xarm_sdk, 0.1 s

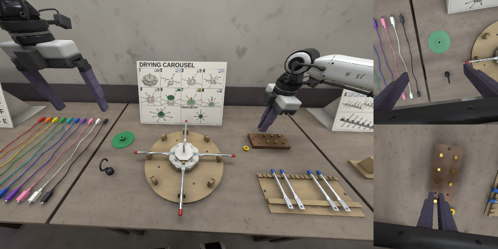R 502 -354 858, 0 1 -100, -99 12 0, 9. L 492 289 1008, 0 0 -100, -11 -99 0, 128. Base. Camera 153 -6 1226, 73 -6 -68, -8 -100 0
right.set_servo_cartesian([501.6, -353.8, 857.8, -179.9, 0.3, -96.6])
right.set_gripper_position(63)
left.set_servo_cartesian([492.0, 289.1, 1008.0, 180.0, 0.1, -6.5])
left.set_gripper_position(850)
base.move(0.0, 0.0, 0.0)

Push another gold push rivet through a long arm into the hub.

right.set_servo_cartesian([497.4, -337.8, 876.1, -180.0, 0.2, -96.6])
right.set_gripper_position(3)
left.set_servo_cartesian([492.0, 289.2, 1007.9, 180.0, 0.1, -6.5])
